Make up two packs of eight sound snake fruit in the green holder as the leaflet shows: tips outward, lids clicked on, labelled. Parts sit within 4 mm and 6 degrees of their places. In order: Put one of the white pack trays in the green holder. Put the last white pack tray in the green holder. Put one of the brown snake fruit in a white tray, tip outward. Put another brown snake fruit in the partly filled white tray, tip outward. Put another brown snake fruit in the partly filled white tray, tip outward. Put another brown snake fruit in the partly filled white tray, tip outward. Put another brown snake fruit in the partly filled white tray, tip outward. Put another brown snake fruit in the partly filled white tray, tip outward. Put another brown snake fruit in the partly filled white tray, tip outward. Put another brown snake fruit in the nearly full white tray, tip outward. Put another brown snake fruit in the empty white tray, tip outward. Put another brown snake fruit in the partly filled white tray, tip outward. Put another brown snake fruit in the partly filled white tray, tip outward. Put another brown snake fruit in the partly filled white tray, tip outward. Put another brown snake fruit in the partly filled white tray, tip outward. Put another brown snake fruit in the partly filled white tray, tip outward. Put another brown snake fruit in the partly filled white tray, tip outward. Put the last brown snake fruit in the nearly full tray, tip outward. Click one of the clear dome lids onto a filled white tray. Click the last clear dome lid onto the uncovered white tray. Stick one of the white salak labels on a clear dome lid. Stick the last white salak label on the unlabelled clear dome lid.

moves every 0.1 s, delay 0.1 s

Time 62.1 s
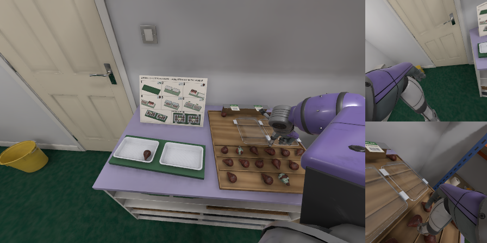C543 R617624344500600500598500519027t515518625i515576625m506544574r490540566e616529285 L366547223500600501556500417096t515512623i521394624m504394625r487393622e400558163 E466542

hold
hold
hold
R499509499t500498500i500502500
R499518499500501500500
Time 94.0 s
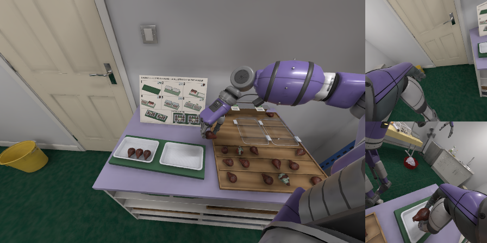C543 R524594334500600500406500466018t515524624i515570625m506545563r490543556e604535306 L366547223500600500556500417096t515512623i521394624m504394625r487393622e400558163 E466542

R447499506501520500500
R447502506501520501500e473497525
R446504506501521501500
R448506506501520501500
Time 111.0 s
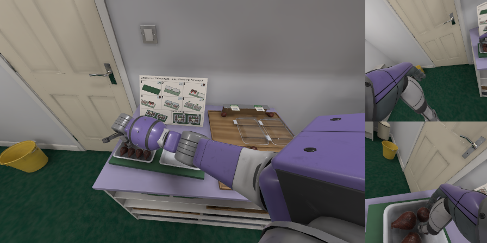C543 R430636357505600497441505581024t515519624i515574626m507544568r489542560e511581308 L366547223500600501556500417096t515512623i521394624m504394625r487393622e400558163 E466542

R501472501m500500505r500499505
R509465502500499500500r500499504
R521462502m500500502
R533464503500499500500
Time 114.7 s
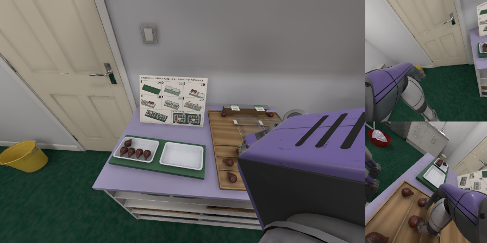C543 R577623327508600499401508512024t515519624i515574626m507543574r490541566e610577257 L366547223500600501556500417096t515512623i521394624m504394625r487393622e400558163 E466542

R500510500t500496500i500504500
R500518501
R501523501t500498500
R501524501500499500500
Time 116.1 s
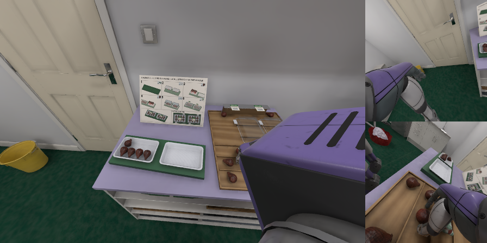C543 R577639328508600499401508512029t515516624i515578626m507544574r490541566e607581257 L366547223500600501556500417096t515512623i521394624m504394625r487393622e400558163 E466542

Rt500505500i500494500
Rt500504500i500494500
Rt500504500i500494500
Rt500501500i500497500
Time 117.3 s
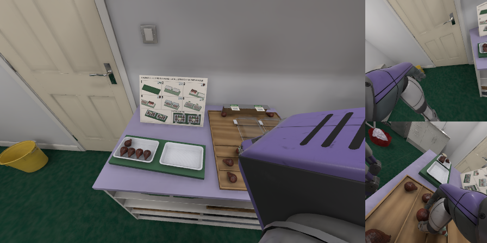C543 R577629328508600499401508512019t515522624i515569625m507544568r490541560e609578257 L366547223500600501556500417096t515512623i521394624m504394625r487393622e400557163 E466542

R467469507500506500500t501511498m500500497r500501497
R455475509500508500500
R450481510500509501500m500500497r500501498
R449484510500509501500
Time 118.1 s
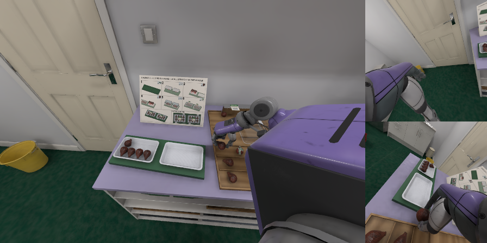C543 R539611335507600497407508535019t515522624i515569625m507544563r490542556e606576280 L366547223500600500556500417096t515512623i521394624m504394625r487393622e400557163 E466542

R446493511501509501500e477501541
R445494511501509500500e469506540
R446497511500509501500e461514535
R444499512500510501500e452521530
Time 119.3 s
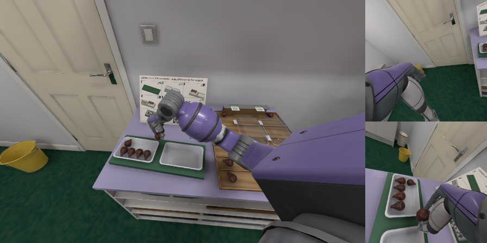C543 R469613350506600495428508569019t515522624i515569625m507545563r490543556e546590309 L366547223500600500556500417096t515512623i521394624m504394625r487393622e400558163 E466542

R448517509500509500500
R448519509501509500500
R456518508501508500500
R467514506501506500500
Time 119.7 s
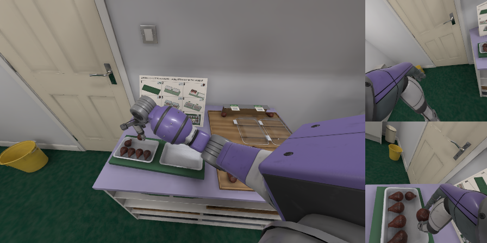C543 R448620354505600494438508578019t515522624i515569625m507545563r490543556e525588308 L366547223500600500556500417096t515512623i521394624m504394625r487393622e400558163 E466542

R480509503501504500500
R491504501
hold
hold
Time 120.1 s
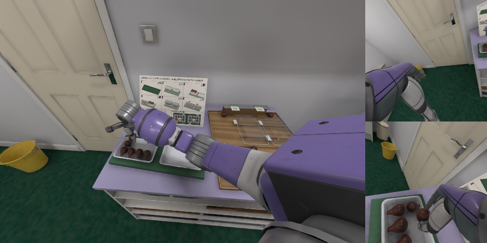C543 R440623355505600494442508581019t515522624i515569625m507545563r490543556e519586307 L366547223500600500556500417096t515512623i521394624m504394625r487393622e400558163 E466542

hold
R500511500501499500500
R500521500502497500500
R500525499502496500500
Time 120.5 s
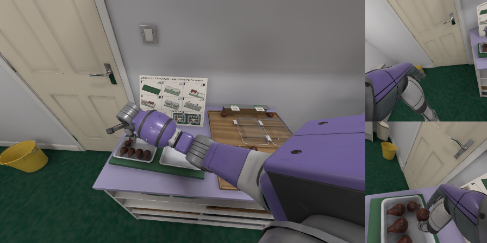C543 R440627355505600496441507580019t515522624i515569625m507545563r490543556e520587306 L366547223500600501556500417096t515512623i521394624m504394625r487393622e400558163 E466542

R500522500
R500518500501499500500t500511497
R500514499
R500511499
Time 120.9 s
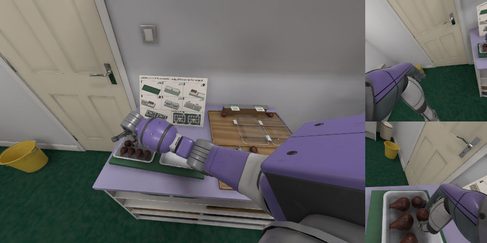C543 R440635355505600497439506579019t515523624i515569625m507545563r490543556e520589304 L366547223500600501556500417096t515512623i521394624m504394625r487393622e400558163 E466542

R500509500
R500506500
R500502500
hold
hold
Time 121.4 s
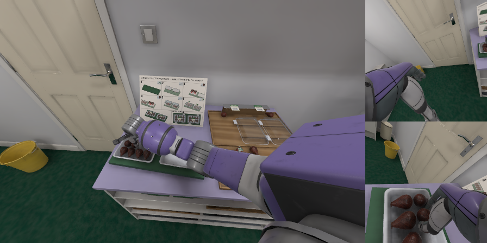C543 R440637355505600497439505579019t515522624i515569625m507545563r490543556e520590304 L366547223500600501556500417096t515512623i521394624m504394625r487393622e400558164 E466542

Rt500505499i501494499
Rt500501500i500500501
Rt500499500i500501500
Rt500499500i500502500
Rt500498500i500502499
Rt500497500i500503500
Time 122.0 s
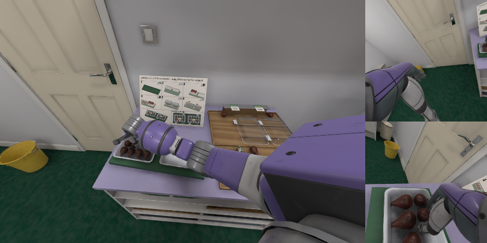C543 R440637355505600497439505579022t515521624i515571626m507545563r490543556e520590304 L366547223500600501556500417096t515512623i521394624m504394625r487393622e400558163 E466542

Rt500497500
Rt500498500i500504500m500499503r500499502
Rt500501501i500502500m500500506r500499505
Rt500501501m500498507r500499505
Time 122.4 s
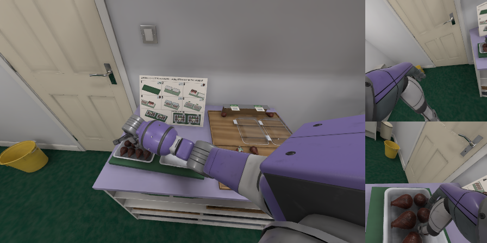C543 R440637355505600497439505579026t515518624i515574626m507544565r490542557e520590304 L366547223500600501556500417096t515512623i521394624m504394625r487393622e400558163 E466542

R500497500m499500506r500499506
R499492500m499500505r500499505
R499485500r500499504
R500478500m500500502
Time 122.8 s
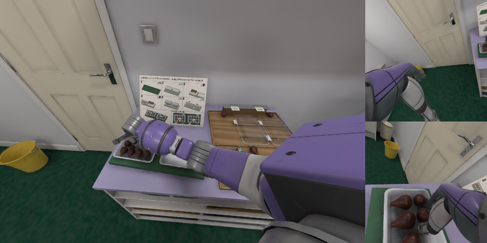C543 R440635355505600497439505579025t515519625i515575626m506543572r490541564e520589304 L366547223500600501556500417096t515512623i521394624m504394625r487393622e400558163 E466542

R506473502500498500500r500500501
R516471503500495500500m500500501r500500501
R530476505499491500500
R543487505499488500500
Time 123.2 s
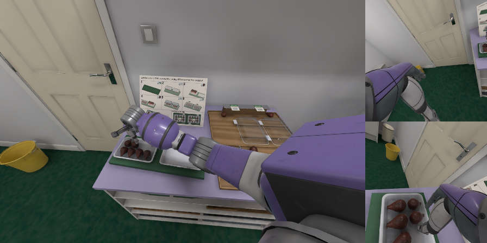C543 R445624356505600498435505576025t515519625i515575626m506543574r490540566e527589308 L366547223500600501556500417096t515512623i521394624m504394625r487393622e400558163 E466542

R551495505499486500500e552502510
R555498504499485499500
R555499503499485500500
R553499500499485500500
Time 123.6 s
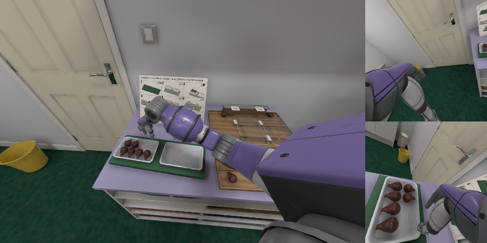C543 R466621357506600498421505561025t515519625i515575626m506543574r490540566e550589310 L366547223500600501556501417096t515512623i521394624m504394625r487393622e400558163 E466542

R555499498499485500500
R553499496499485500500
R554500495499485499500
R554501493498485499500
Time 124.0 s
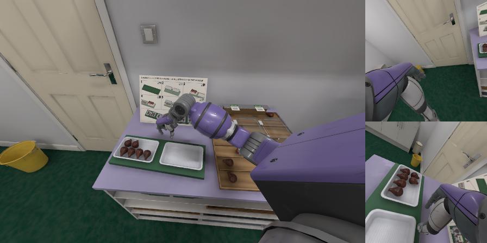C543 R489620356506600499409506542025t515519625i515575626m506543574r490540566e572584308 L366547223500600501556501417096t515512623i521394624m504394625r487393622e400558163 E466542

R553501490498485500500
R552501488499485500500
R552502486499485500500
R552502485499485500500
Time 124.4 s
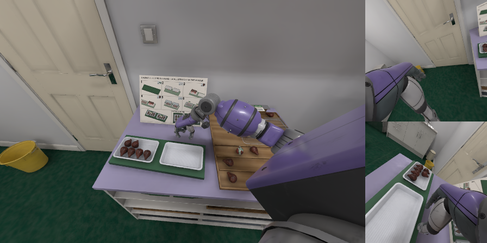C543 R511621351506600500402506521025t515519625i515575626m506543574r490540566e592574302 L366547223500600501556501417096t515512623i521394624m504394625r487393622e400558163 E466542

R552503483499485499500
R551503480499485499500e534469481
R548503478499486499500e528477477
R548503477499486499500e523489472
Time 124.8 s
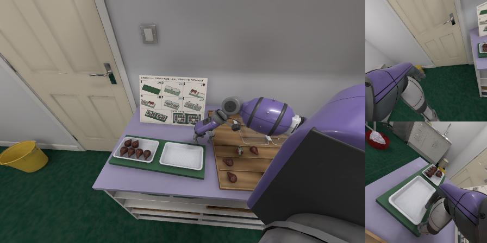C543 R532621343507600501400507499025t515519625i515575626m506543574r490540566e606562294 L366547223500600501556501417096t515512623i521394624m504394625r487393622e400558163 E466542

R548504476499485499500e518500468
R547505474499485499500e514506466
R540504477499488499500e511505470
R529504482499491499500
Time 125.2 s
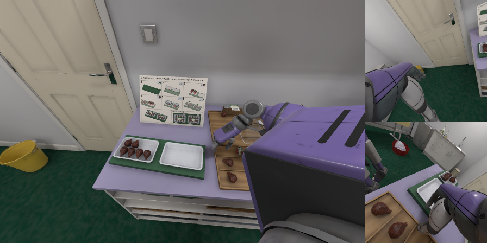C543 R552623333506600502403507478025t515519625i515575626m506543574r490540566e612564280 L366547223500600501556501417096t515512623i521394624m504394625r487393622e400558164 E466542

R518503489499494499500
R509501496
R503501499
hold
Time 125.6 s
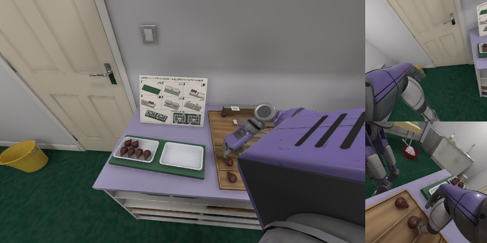C543 R558623329507600502405507471025t515519625i515575626m506543574r490540566e614564276 L366547223500600501556500417096t515512623i521394624m504394625r487393622e400558163 E466542

hold
R500510500t500497500i500503500
R500519501
R501524501
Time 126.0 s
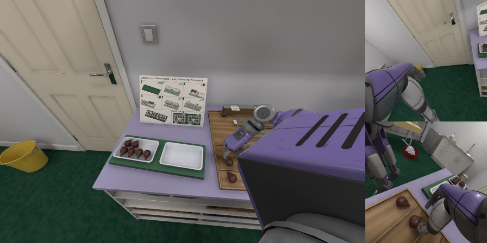C543 R558627329507600502405507471028t514517625i515577626m506543574r490540566e613565277 L366547223500600501556500417096t515512623i521394624m504394625r487393622e400558163 E466542

R501524501
R500521500
R500515500
R500512500
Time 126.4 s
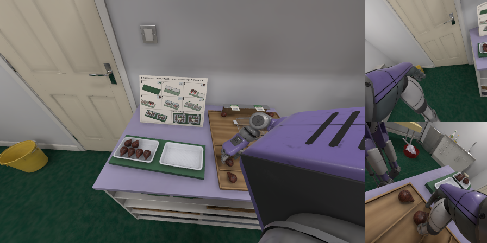C543 R558636329507600502405507471029t514516625i515578626m506543574r490540566e612567278 L366547223500600501556500417096t515512623i521394624m504394625r487393622e400558163 E466542

R500511500
R500507500
hold
hold
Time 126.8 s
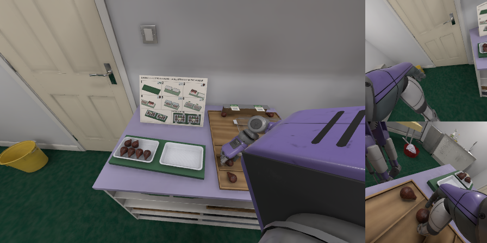C543 R558639329507600502405507471029t514516625i515578626m506543574r490540566e611568278 L366547223500600501556500417096t515512623i521394624m504394625r487393622e400558163 E466542

Rt500504500i500496500
Rt500506500i500494500
Rt500506500
Rt500506500i500494500
Rt500505500i500494500
Rt500501499i500497499
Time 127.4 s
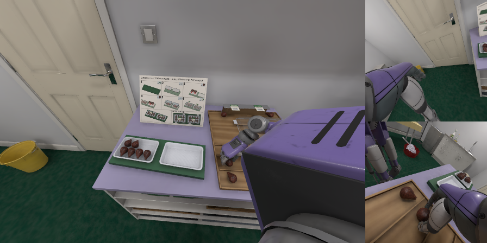C543 R558639329507600502405507471020t515522625i515572626m506543574r490540566e611568278 L366547223500600501556500417096t515512623i521394624m504394625r487393622e400558163 E466542

Rt501506498i501493498m500500499r500500499
Rt501510497i501490497m500500497r500500497
R500499500t501513498i501489498
R500493500t501512498m500500497r500500497
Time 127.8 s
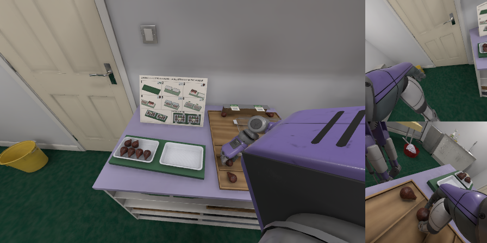C543 R558639329507600502405507471019t515523624i515570625m506543572r490540564e611568278 L366547223500600501556500417096t515512623i521394624m504394625r487393622e400558163 E466542

R500485500m500500497r500500497
R500474500i502489498m500500497
R497467500500501500500m500500497r500500497
R485468503500505500500
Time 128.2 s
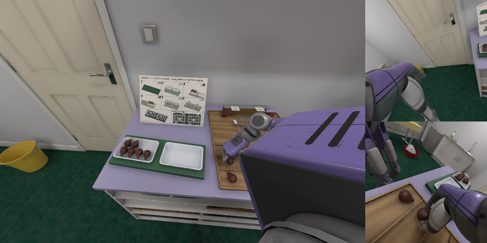C543 R558631329507600502405507471018t515524624i515570625m506543568r490540561e613565277 L366547223500600501556500417096t515512623i521394624m504394625r487393622e400558163 E466542

R470476507499510500500m500500497r500501497e499491514
R456485511500514500500e495490524
R448492512500517500500m500500497r500501498
R444496512500519500500
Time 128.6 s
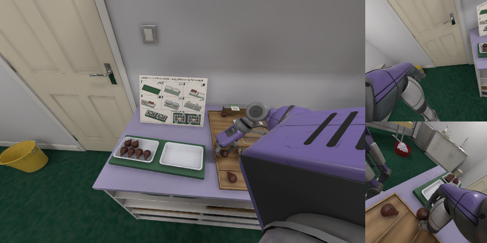C543 R544622332508600501401508487018t515524624i516570625m506544565r490541558e611561286 L366547223500600500556500417096t515512623i521394624m504394625r487393622e400557163 E466542

R445497512500519501500m500501498r500501499e482494534
R449498511501518501500e477512526
R450498511501517501500e472531518
R447499511500517501500
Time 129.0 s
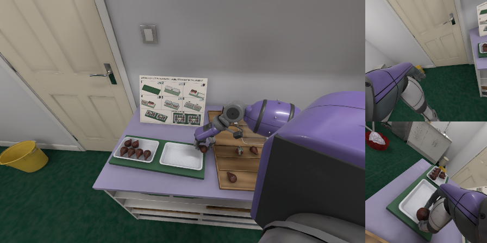C543 R522621337509600498401509513018t515524624i516570625m506544563r490542557e602565298 L366547223500600500556500417096t515512623i521394624m504394625r487393622e400558163 E466542

R444499513501518501500
R444499513501518501500
R443500512501518501500
R443501512501519500500
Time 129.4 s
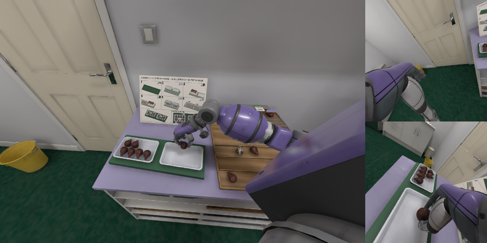C543 R499620343507600496408508539018t515524624i516570625m506545563r490542557e581582305 L366547223500600500556500417096t515512623i521394624m504394625r487393622e400557163 E466542

R444501512501519500500
R443501512501518500500
R443502512501518500500
R445504511501518500500
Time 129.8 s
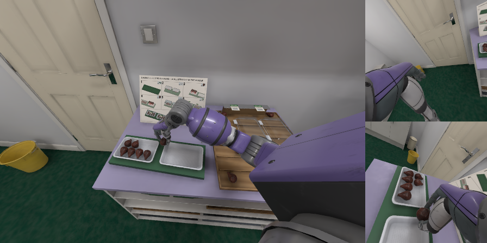C543 R475621348506600495422508562018t515524624i516570625m506545563r490542557e555590308 L366547223500600500556500417096t515512623i521394624m504394625r487393622e400558163 E466542

R445504511501518500500
R455504509501515500500
R467503507501511500500
R482503504501506500500
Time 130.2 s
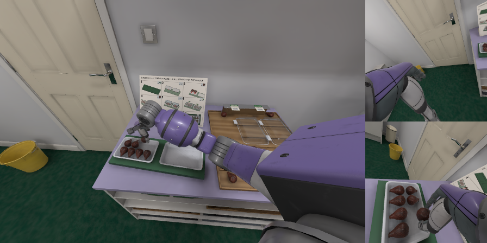C543 R454622352505600494439508579018t515524624i516570625m506545563r490542557e533590308 L366547223500600500556500417096t515512623i521394624m504394625r487393622e400558163 E466542

R493501501
hold
hold
hold
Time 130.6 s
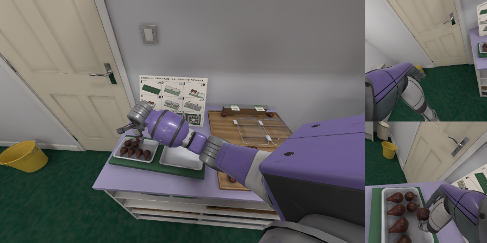C543 R451622353504600494442507581018t515524624i516570625m506545563r490542557e531589308 L366547223500600501556500417096t515512623i521394624m504394625r487393622e400558163 E466542

hold
R501511500501500500500
R501521500
R501525500502500500500
R500522501502499500500
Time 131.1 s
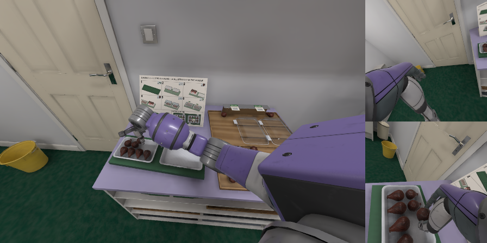C543 R451628353505600495442507581018t515524624i516570625m506545563r490542557e531591306 L366547223500600501556500417096t515512623i521394624m504394625r487393622e400558163 E466542

R501519500
R500513500
R500510500
R500510499
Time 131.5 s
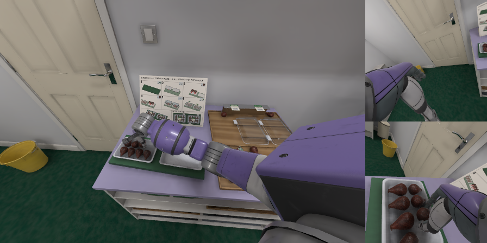C543 R451635353505600497441506581018t515524624i516570625m506545563r490542557e532593305 L366547223500600501556500417096t515512623i521394624m504394625r487393622e400558163 E466542

hold
R500502500
hold
hold
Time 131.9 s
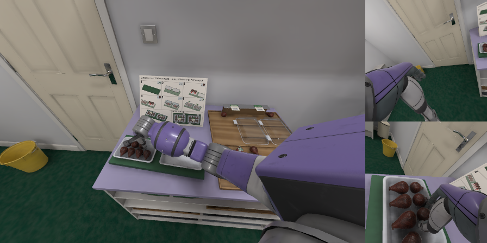C543 R451637354505600497441505581018t515524624i516570625m506545563r490542557e532593304 L366547223500600501556500417096t515512623i521394624m504394625r487393622e400558163 E466542

Rt501508498i500492498r500501499
Rt500503500i500497500r500500499
Rt500499500i500501500r500499500
Rt500499500i501501500r500499501
Rt500498500i500502500r500500501
Rt500498500i500502500
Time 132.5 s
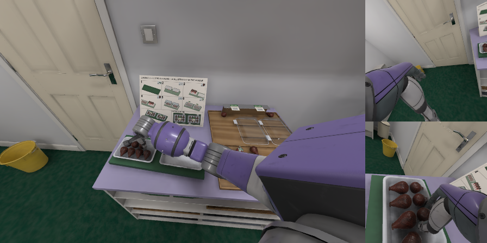C543 R451637353505600497441506581021t515522624i516572626m506545563r490542556e532593304 L366547223500600501556500417096t515512623i521394624m504394625r487393622e400558163 E466542

Ri500502500
hold
R500499500t500499500m500499505r500499504
R499494500i499500500m500498507r500499505
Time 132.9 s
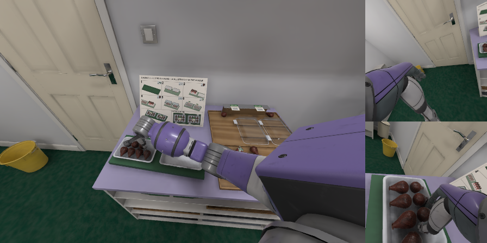C543 R451637353505600497441506581024t515520624i516574626m506544563r490542557e532593304 L366547223500600501556500417096t515512623i521394624m504394625r487393622e400558163 E466542

R499488500m500499508r500499505
R500479500m500500506r500499505
R502472501m500501504r500499504
R512467504500499500500
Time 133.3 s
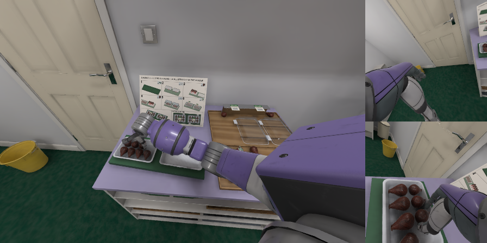C543 R451631353505600497441505581023t515520624i515574626m506543572r490541564e532592306 L366547223500600501556500417096t515512623i521394624m504394625r487393622e400558163 E466542

R524466508500497500500
R537473511500495500500m500500501r500500501
R547479513499494500500
R552483512499493499500e547490509
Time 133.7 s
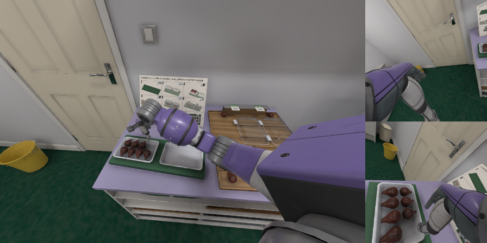C543 R463618357504600497437505577024t515520624i515574626m506543574r490540566e545589310 L366547223500600501556500417096t515512623i521394624m504394625r487393622e400558163 E466542

R553484509499493499500
R555485506499493500500
R554488502499494500500
R556490498499494500500
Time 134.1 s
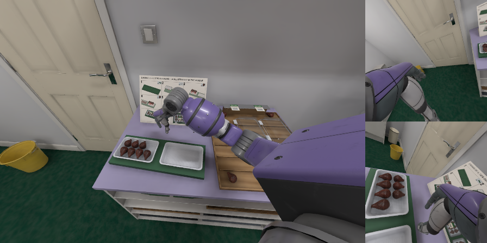C543 R486611360505600497429505571024t515520624i515574626m506543574r490540566e566584310 L366547223500600501556501417096t515512623i521394624m504394625r487393622e400558163 E466542

R555492494499493500500
R554495490499493500500
R554498485499494499500
R552501480499494499500
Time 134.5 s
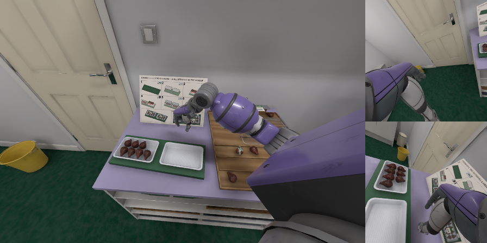C543 R509608356505600497423506563024t515520624i515574626m506543574r490540566e590576303 L366547223500600501556501417096t515512623i521394624m504394625r487393622e400558163 E466542

R549503476499493500500e546479467
R545507471499493500500e536492459
R544510467499494500500e528503452
R543512464499494499500e522509446
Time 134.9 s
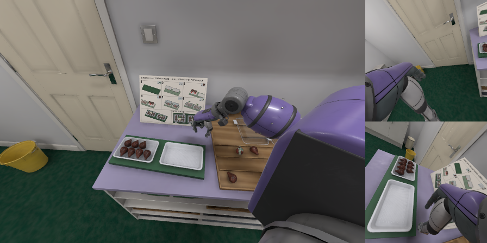C543 R529610345505600498417506555024t515520624i515574626m506543574r490540566e606571286 L366547223500600501556501417096t515512623i521394624m504394625r487393622e400558163 E466542

R540514463499494499500
R537516460499494499500
R534518458499494499500
R532519456499494499500
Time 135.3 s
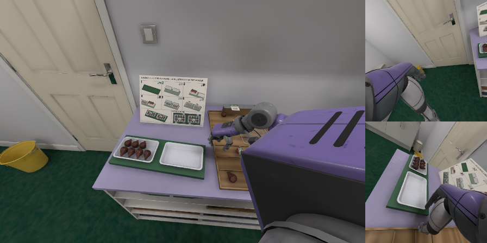C543 R545615329506600498412506547024t515520624i515574626m506543574r490540566e611574261 L366547223500600501556501417096t515512623i521394624m504394625r487393622e400558163 E466542

R528519458498494499500
R521516465498495499500
R515512476499497499500
R508506488
